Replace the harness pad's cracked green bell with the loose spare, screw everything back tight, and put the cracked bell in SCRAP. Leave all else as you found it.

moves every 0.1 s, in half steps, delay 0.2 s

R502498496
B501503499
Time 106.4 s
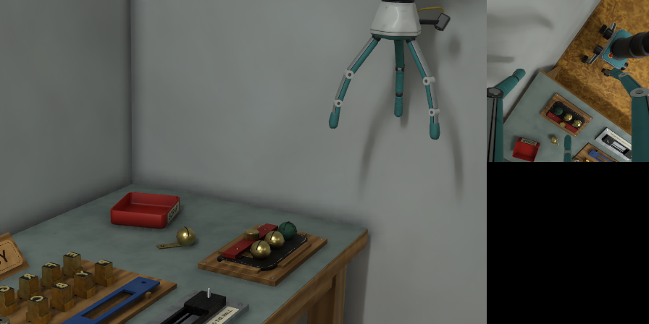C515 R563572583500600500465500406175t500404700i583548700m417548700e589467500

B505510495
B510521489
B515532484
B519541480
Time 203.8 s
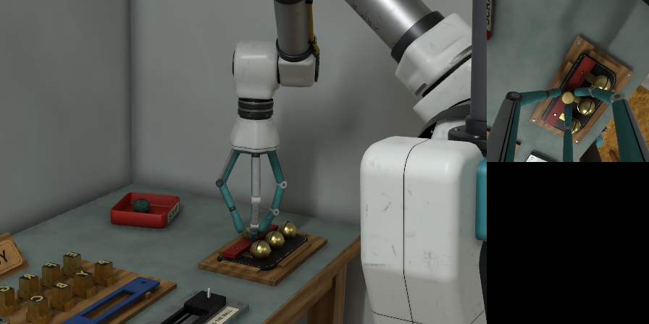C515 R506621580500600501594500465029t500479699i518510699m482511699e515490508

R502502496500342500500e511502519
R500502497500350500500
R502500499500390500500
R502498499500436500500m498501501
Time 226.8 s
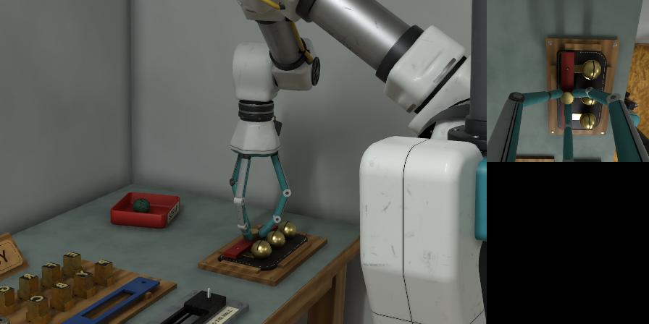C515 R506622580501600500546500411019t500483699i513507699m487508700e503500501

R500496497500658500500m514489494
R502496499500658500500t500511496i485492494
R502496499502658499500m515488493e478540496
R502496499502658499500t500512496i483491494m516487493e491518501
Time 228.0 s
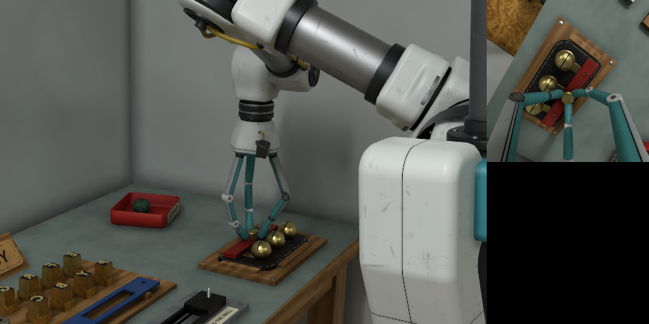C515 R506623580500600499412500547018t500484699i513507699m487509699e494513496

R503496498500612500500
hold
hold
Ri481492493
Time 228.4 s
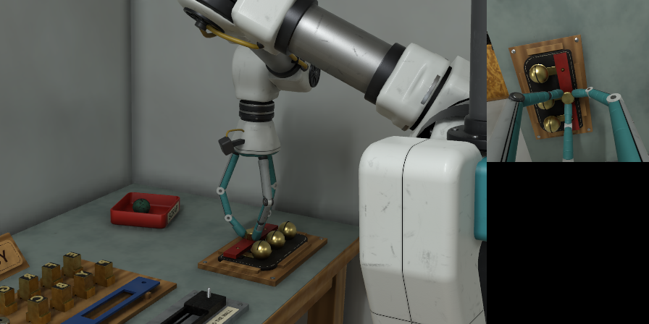C515 R506623580499600499466500594018t500484699i513507699m487508699e494512496

hold
hold
R503496498500488500500t500509497i485495495m512489495
R503496498500472500500t500503499i495498498m504496498
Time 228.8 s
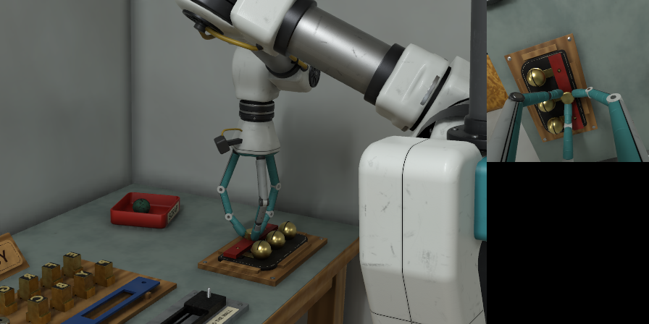C515 R506623580499600500473500596018t500484699i513507699m487508699e493513496

R503494498500434500500t500499500i501500500m499500500e514482512
R502494496500398500500t500499500i501500500m499501500
R502492496500370500500t500499500i501500500m499501500e527464520
R501492494500358500500t500498500i501500500m498502500e529462521
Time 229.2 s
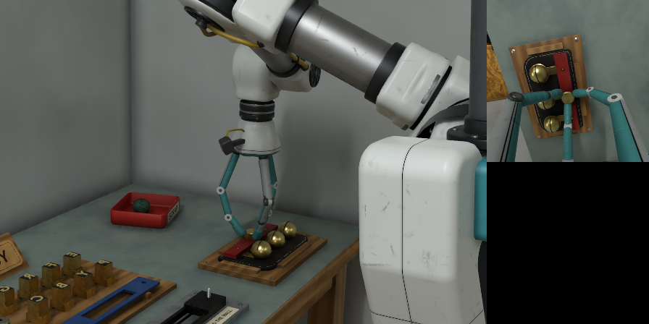C515 R506623580500600499456500590022t500482699i515509700m486508699e494512496

R500494497500354500500i502499499e533460523
R500496497500354500500t500499500
R500496497500352500500
R500496497500352500500i501501500m499501500e543458531
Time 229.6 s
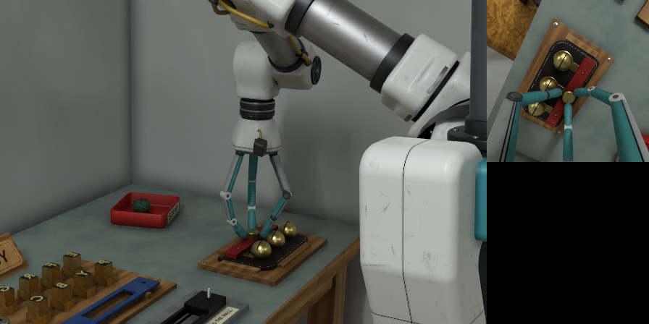C515 R506622580500600499407500536026t500480699i517510699m484510699e498506498

R499496496500352500500
R499496496500352500500t500499500m499500500
R499498496500352500500m499500500
R500500497500352500500e560460544
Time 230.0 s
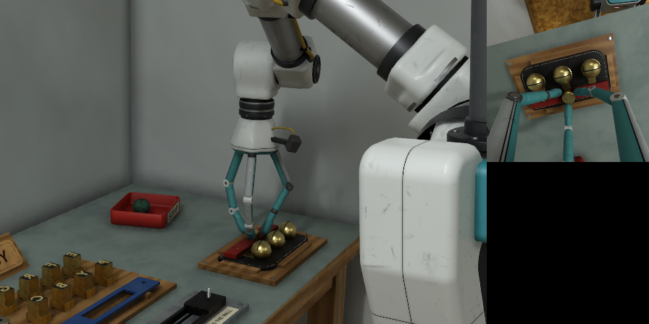C515 R506622580501600499409500459028t500480699i518510699m483511700e505499502

R500500497501352502500e546472538
R500500497501360502500e533482530
R500500497500398500500
R499498496500440500500
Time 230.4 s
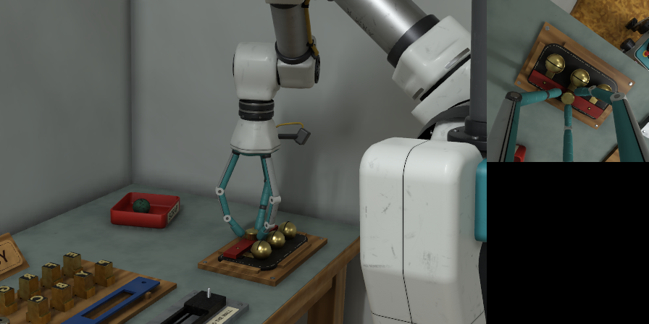C515 R507622580501600500466500406029t500479699i518510699m482511700e513492507

Ri503500501
Ri504501501
Ri505501501
hold
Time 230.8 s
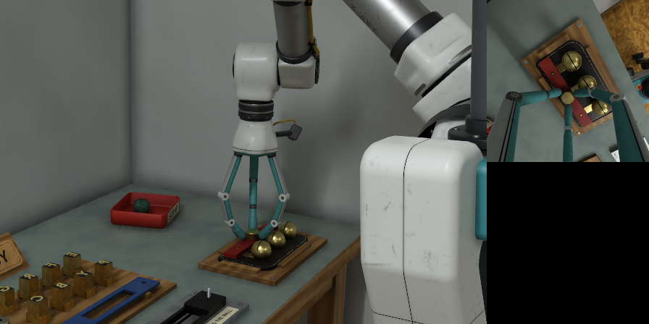C515 R506622580501600500500500400027t500479699i516510699m482511700e515491508

Rt500501500i501499501m502498500
R500498497500502500500t500504501i498498501m504497500
R500498497500508500500i497498501m504497500
R500498497500526500500t500504500i496498500m505498500
R500498497500550500500t500502500i499500500m500500499
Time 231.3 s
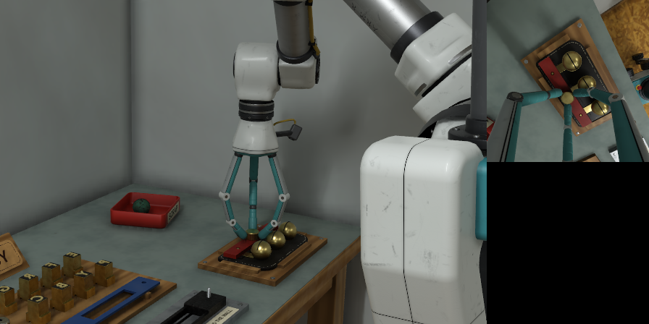C515 R506622580501600500500500400023t500482700i515509699m484509700e515491508

R502498499500584500500t500506498i493496497m507496497
R500498497500610500500t500511496i487492495m513491495
R500498497502628499500t500515495i482490493m518487493
R500496497502634499500t500513495m517486493
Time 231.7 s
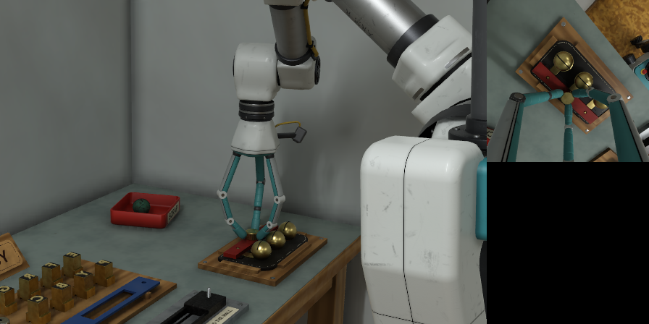C515 R506623580500600499472500404020t500484700i513508699m485510699e512493507

R500496497502638499500
R502496499500632500500t500511496i485493494m512487494e461544483
R502496499500598500500t500509497i486495495m509487495
Rt500511497i483495494m510485495
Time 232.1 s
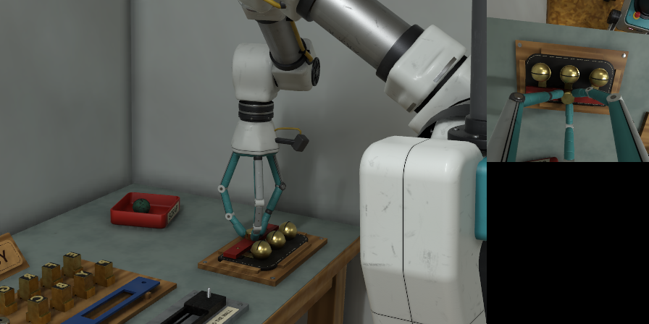C515 R506623580501600499416500446018t500485699i514507699m488511699e504500501

Rt500513496i480495493m511483494
Ri479496493m513483494
Rm513482493
Ri479497493
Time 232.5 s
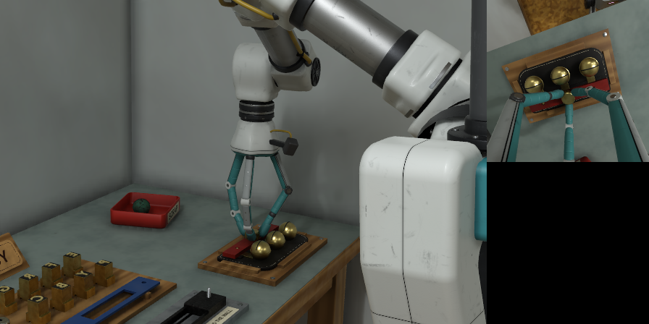C515 R506623580500600499403500476018t500485699i514505699m487511699e500503500

R500496497500506500500
R500496497502526499500
R502496499502552499500i478498493m512481493
R502496499502570499500
R500496497501580502500i477500493m512481493
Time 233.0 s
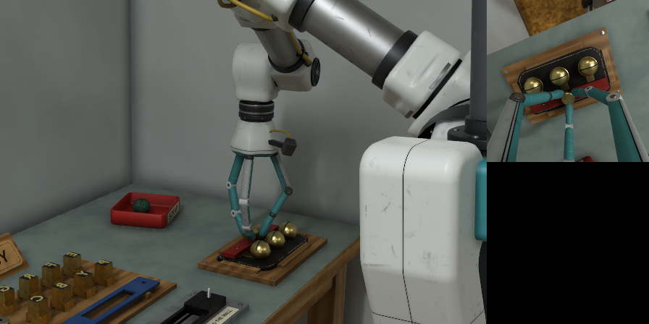C515 R506623580500600499401500483018t500485699i514505699m487510699e500504500

R502496499501584502500e484526499
R502496499500582500500i476502493m512480493
R500496500500562500500
hold
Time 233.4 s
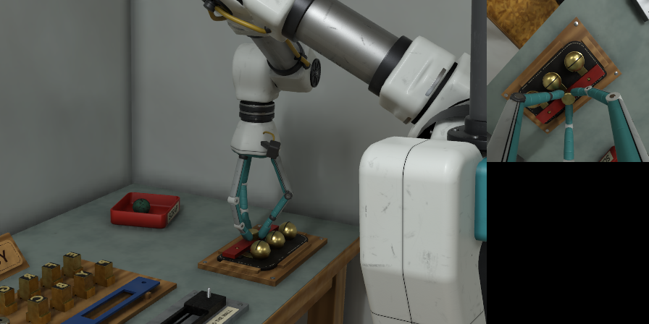C515 R506623580500600499403500524017t500486699i514504699m487511699e497507497

hold
hold
hold
hold
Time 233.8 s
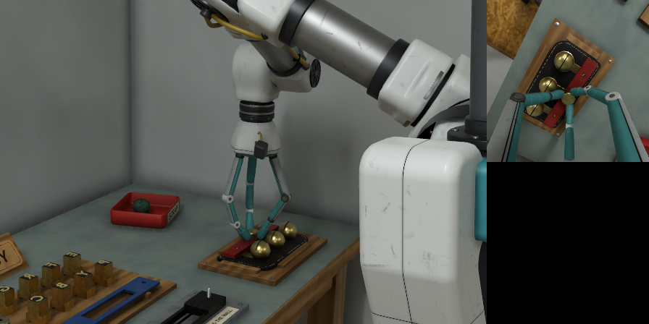C515 R506623580500600499410500543017t500486699i514503699m488511699e496510497

Rt500508498i486498496m509484495
R503494500t500503500i494501499m503494499
R502492499t500499500i500501500m499500500
R502490499i500502500m498501500
R500480497t500498500i500502500m498501500
R500466497t500498500i500502500m498501500
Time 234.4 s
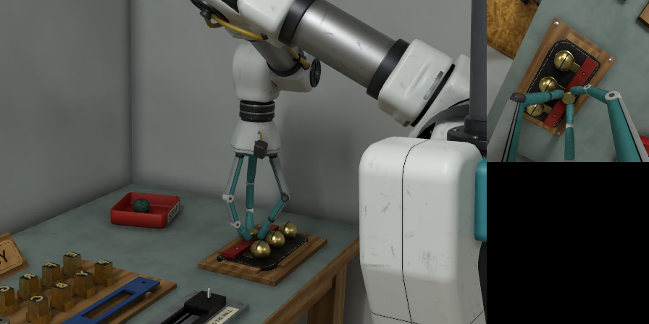C515 R506623580500600499410500544020t500485699i517502700m488512699e496510497

R501442494500494500500t500494500i503505499m495502500
R503422490500482500500t500490500i508509499m490503500e517462486
R507400483500454500500t500491500i507508500m492501500e528442478
R514386475500426500500i504506500m495500500e552412476
